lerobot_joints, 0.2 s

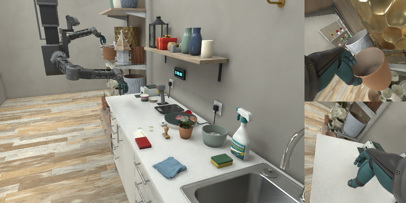R joints 49 74 -58 93 103 -53 -43, 535 -390 1021, 0 0 -100, 63 77 0, 56, tips 15 11 125, 21 82 125, 4 82 125, -12 83 121. L joints -15 115 22 72 79 -61 43, 560 708 1392, 21 17 -96, -67 -69 -27, 52, tips 15 -13 124, 21 -81 125, 4 -81 126, -13 -81 121. Torso joints 457. Base. Camera 135 -2194 1571, 34 88 -33, 93 -36 0
{"right_j1.pos": 49.5, "right_j2.pos": 73.7, "right_j3.pos": -58.5, "right_j4.pos": 93.0, "right_j5.pos": 103.3, "right_j6.pos": -53.5, "right_j7.pos": -43.3, "right_grip.pos": 59, "right_thumb_x.pos": 15.2, "right_thumb_y.pos": 11.0, "right_thumb_z.pos": 124.6, "right_index_x.pos": 20.6, "right_index_y.pos": 82.4, "right_index_z.pos": 125.3, "right_middle_x.pos": 4.1, "right_middle_y.pos": 82.2, "right_middle_z.pos": 125.2, "right_ring_x.pos": -12.1, "right_ring_y.pos": 83.0, "right_ring_z.pos": 121.2, "left_j1.pos": -15.1, "left_j2.pos": 114.9, "left_j3.pos": 22.5, "left_j4.pos": 71.5, "left_j5.pos": 78.9, "left_j6.pos": -60.5, "left_j7.pos": 43.3, "left_grip.pos": 54, "left_thumb_x.pos": 14.9, "left_thumb_y.pos": -13.4, "left_thumb_z.pos": 124.4, "left_index_x.pos": 20.7, "left_index_y.pos": -80.6, "left_index_z.pos": 125.3, "left_middle_x.pos": 3.7, "left_middle_y.pos": -80.5, "left_middle_z.pos": 125.7, "left_ring_x.pos": -12.7, "left_ring_y.pos": -81.1, "left_ring_z.pos": 121.4, "t1.pos": 456.5, "forward.pos": 0.0, "left.pos": 0.0, "turn_left.pos": 0.0}

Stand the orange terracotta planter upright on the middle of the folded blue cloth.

{"right_j1.pos": 49.5, "right_j2.pos": 73.6, "right_j3.pos": -58.5, "right_j4.pos": 93.0, "right_j5.pos": 103.3, "right_j6.pos": -53.5, "right_j7.pos": -43.3, "right_grip.pos": 59, "right_thumb_x.pos": 15.3, "right_thumb_y.pos": 11.0, "right_thumb_z.pos": 124.7, "right_index_x.pos": 20.6, "right_index_y.pos": 82.6, "right_index_z.pos": 125.3, "right_middle_x.pos": 4.1, "right_middle_y.pos": 82.8, "right_middle_z.pos": 125.2, "right_ring_x.pos": -12.3, "right_ring_y.pos": 83.5, "right_ring_z.pos": 121.4, "left_j1.pos": -11.8, "left_j2.pos": 109.7, "left_j3.pos": 21.9, "left_j4.pos": 75.0, "left_j5.pos": 75.5, "left_j6.pos": -54.3, "left_j7.pos": 38.1, "left_grip.pos": 54, "left_thumb_x.pos": 14.8, "left_thumb_y.pos": -13.7, "left_thumb_z.pos": 124.3, "left_index_x.pos": 20.7, "left_index_y.pos": -81.4, "left_index_z.pos": 125.0, "left_middle_x.pos": 3.7, "left_middle_y.pos": -80.7, "left_middle_z.pos": 125.7, "left_ring_x.pos": -12.3, "left_ring_y.pos": -80.4, "left_ring_z.pos": 121.2, "t1.pos": 456.5, "forward.pos": 0.0, "left.pos": -0.1, "turn_left.pos": 0.0}
